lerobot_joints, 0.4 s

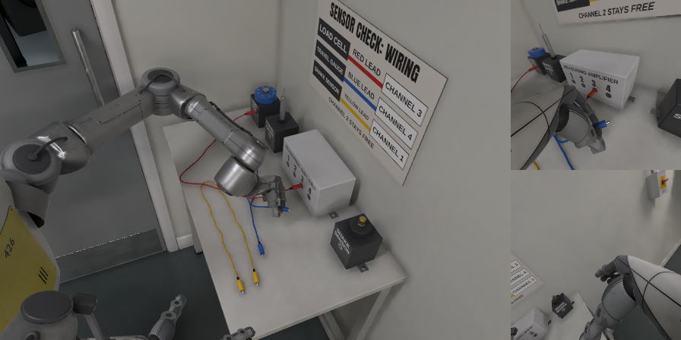R joints -39 147 69 144 -130 58 3, 470 -80 328, 45 74 -50, 84 -55 -5, 104, tips 9 -10 133, 25 112 135, 7 113 135, -11 113 131. L joints 60 70 -62 109 -133 85 -46, 634 329 72, 37 -24 -90, -35 -93 11, 0, tips 18 -39 122, 19 -62 123, 7 -49 68, -11 -46 61. Torso joints 704. Camera 525 -321 894, 4 70 -71, 100 -6 0
{"right_j1.pos": -39.3, "right_j2.pos": 146.6, "right_j3.pos": 69.0, "right_j4.pos": 143.7, "right_j5.pos": -130.0, "right_j6.pos": 58.2, "right_j7.pos": 2.7, "right_grip.pos": 100, "right_thumb_x.pos": 8.8, "right_thumb_y.pos": -9.9, "right_thumb_z.pos": 133.1, "right_index_x.pos": 24.9, "right_index_y.pos": 112.2, "right_index_z.pos": 134.9, "right_middle_x.pos": 6.5, "right_middle_y.pos": 112.7, "right_middle_z.pos": 135.4, "right_ring_x.pos": -11.4, "right_ring_y.pos": 113.1, "right_ring_z.pos": 131.4, "left_j1.pos": 60.0, "left_j2.pos": 70.4, "left_j3.pos": -61.7, "left_j4.pos": 109.5, "left_j5.pos": -133.5, "left_j6.pos": 84.8, "left_j7.pos": -46.4, "left_grip.pos": 0, "left_thumb_x.pos": 17.8, "left_thumb_y.pos": -38.9, "left_thumb_z.pos": 121.9, "left_index_x.pos": 18.9, "left_index_y.pos": -61.9, "left_index_z.pos": 123.0, "left_middle_x.pos": 7.3, "left_middle_y.pos": -48.8, "left_middle_z.pos": 68.1, "left_ring_x.pos": -10.9, "left_ring_y.pos": -46.3, "left_ring_z.pos": 60.5, "t1.pos": 704.2}

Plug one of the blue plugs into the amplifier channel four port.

{"right_j1.pos": -39.3, "right_j2.pos": 146.6, "right_j3.pos": 69.0, "right_j4.pos": 143.7, "right_j5.pos": -130.0, "right_j6.pos": 58.2, "right_j7.pos": 2.7, "right_grip.pos": 100, "right_thumb_x.pos": 8.8, "right_thumb_y.pos": -9.9, "right_thumb_z.pos": 133.1, "right_index_x.pos": 24.9, "right_index_y.pos": 112.2, "right_index_z.pos": 134.9, "right_middle_x.pos": 6.5, "right_middle_y.pos": 112.7, "right_middle_z.pos": 135.4, "right_ring_x.pos": -11.4, "right_ring_y.pos": 113.0, "right_ring_z.pos": 131.4, "left_j1.pos": 60.6, "left_j2.pos": 66.2, "left_j3.pos": -60.9, "left_j4.pos": 102.5, "left_j5.pos": -132.1, "left_j6.pos": 94.5, "left_j7.pos": -35.7, "left_grip.pos": 0, "left_thumb_x.pos": 17.8, "left_thumb_y.pos": -47.8, "left_thumb_z.pos": 118.7, "left_index_x.pos": 19.9, "left_index_y.pos": -53.3, "left_index_z.pos": 119.0, "left_middle_x.pos": 7.3, "left_middle_y.pos": -48.8, "left_middle_z.pos": 68.0, "left_ring_x.pos": -10.9, "left_ring_y.pos": -45.6, "left_ring_z.pos": 60.8, "t1.pos": 704.2}
